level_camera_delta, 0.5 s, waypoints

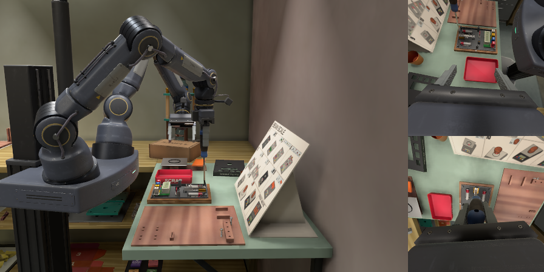R 3 248 1151, 0 100 0, 22 0 -98, 33. L -92 284 1375, 3 71 -71, -100 0 -4, 90. Base. Camera 443, 0 19 98, 100 -1 0

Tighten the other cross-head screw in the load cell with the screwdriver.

R497498499500401500467 L500500500500500500500 B500500500
